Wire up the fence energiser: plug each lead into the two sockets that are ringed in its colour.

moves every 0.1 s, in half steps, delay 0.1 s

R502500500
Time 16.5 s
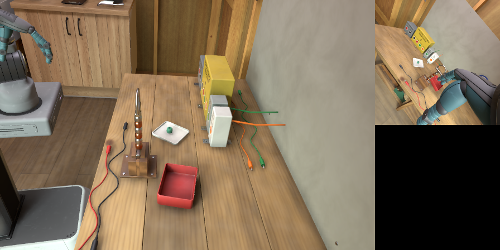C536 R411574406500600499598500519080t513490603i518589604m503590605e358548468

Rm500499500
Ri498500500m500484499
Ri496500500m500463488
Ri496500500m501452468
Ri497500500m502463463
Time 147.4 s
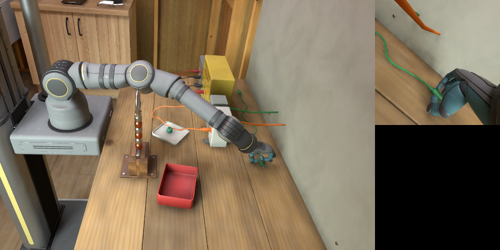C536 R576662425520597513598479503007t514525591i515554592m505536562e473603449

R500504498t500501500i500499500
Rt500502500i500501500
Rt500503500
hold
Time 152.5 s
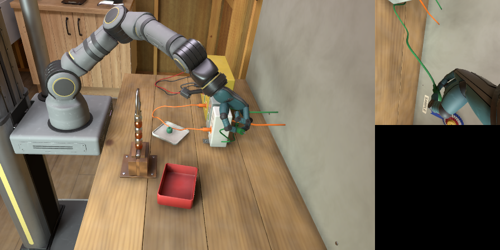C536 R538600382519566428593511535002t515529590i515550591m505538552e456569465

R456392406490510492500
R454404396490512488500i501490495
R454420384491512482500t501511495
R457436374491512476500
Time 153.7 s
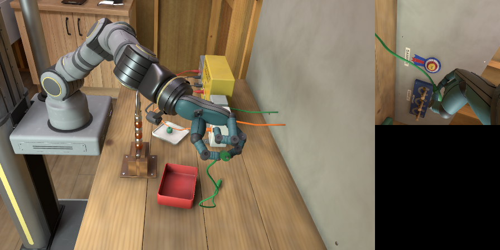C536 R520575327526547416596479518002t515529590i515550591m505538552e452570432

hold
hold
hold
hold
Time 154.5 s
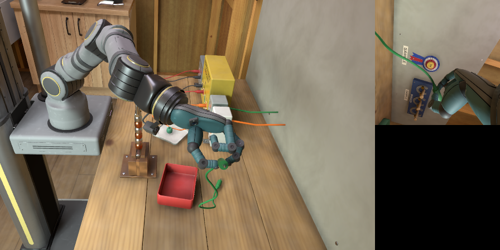C536 R519576327530546416595476521002t515529590i515550591m505538552e452570431

R515514635514462511500
R517516643516460513500e468456563
R516516645515458515500e466462559
R516518647513458517500e466466553
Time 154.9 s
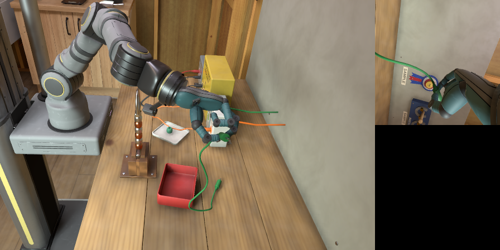C536 R522579348543553427590479538002t515529590i515550591m505538552e447562441

R516518647513458517500e462470547
R516518647513458517500e462472541
R518516645511458516500e465476535
R516516645511458516500e467480531
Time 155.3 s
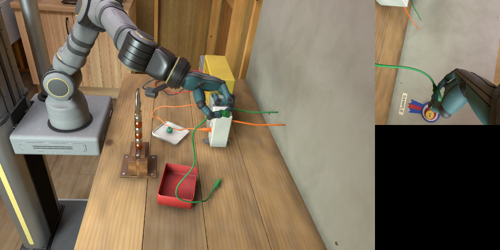C536 R526582372553562442581483556002t515529590i515550591m505538552e442557449

R514516647509458518500
R510516647509458518500
R502514646507458518500
R496512646507458518500
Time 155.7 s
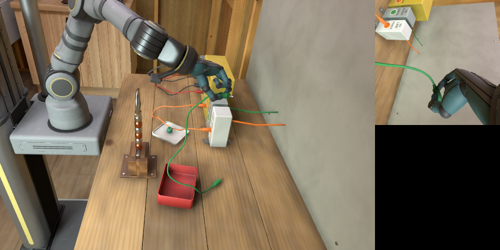C536 R529585396559569458568487572002t515529590i515550591m505538552e436554454

R490510646505458520500
R484508646505458520500e461486513
R482508645503458520500
R480506645503458520500
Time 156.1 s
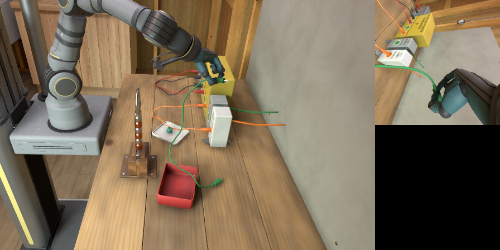C536 R528586420559577474551491586002t515529590i515550591m505538552e429551456

R482508645501458520500
R482508645501458520500
R482508645499458520500
R482508647499458520500
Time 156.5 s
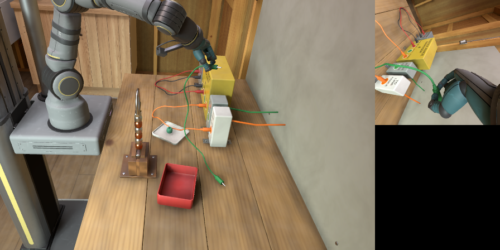C536 R525588444555583487531494595002t515529590i515550591m505538552e424549457

R480510647497460518500
R480516645497462518500e511506532
R477528641495466516500e507506532
R473546635497470514500e501504530
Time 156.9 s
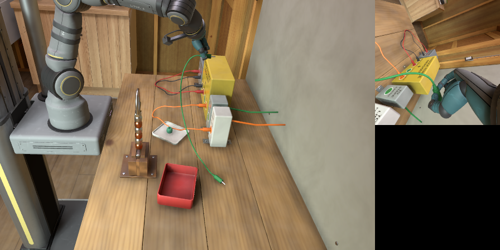C536 R522590467548588497510498600002t515529590i515550591m505538552e424550460

R467566625498478510500e489500518
R464584613500486506500
R462598603500492504500
R464608593500494502500
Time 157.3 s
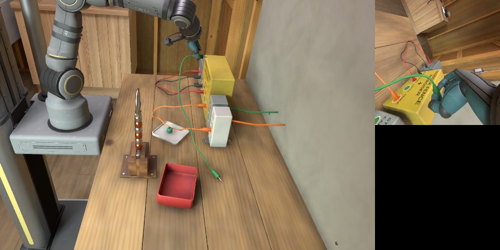C536 R518601488543590502498499600002t515529590i515550591m505538552e424550464

R471620579
R483630565
R498638542
R513644525e553536570
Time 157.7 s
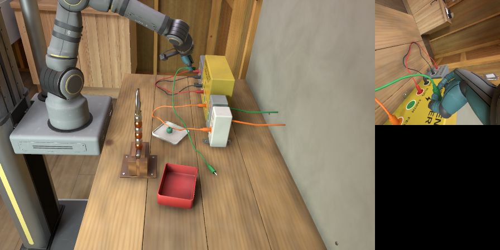C536 R514620501542591502495499600002t515529590i515550591m505538552e424550467

R524646509e567548573
R530642501e575558567
R536616495e570556551
R536584495
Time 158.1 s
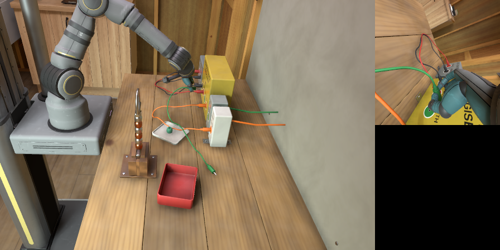C536 R517643503542591502496500600002t515529590i515550592m505538552e434557478

R528548497
hold
hold
hold
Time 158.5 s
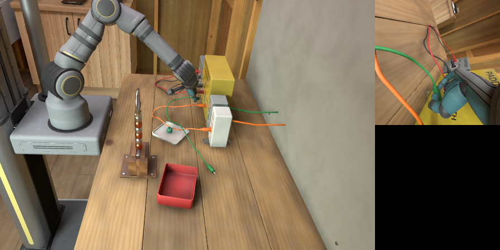C536 R521651503542591502496500600002t515529590i515550592m505538552e441564482

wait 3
R504498498500492496500
R508496498500484492500
R512498496500484492500
R514498497
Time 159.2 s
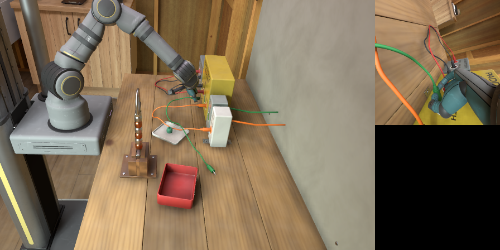C536 R522651503543590504493500600002t515529590i515550592m505538552e442564482

R514498499
R514498499
hold
hold
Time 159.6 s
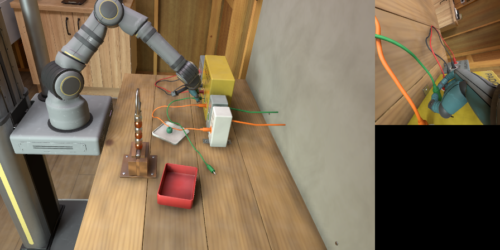C536 R524651503545589505488500599002t515529590i515550591m505538552e444565482

hold
hold
R508500500t500516491i503485491m500500501
R512500500t501518489i504483489
R518500499t501519488i504482488
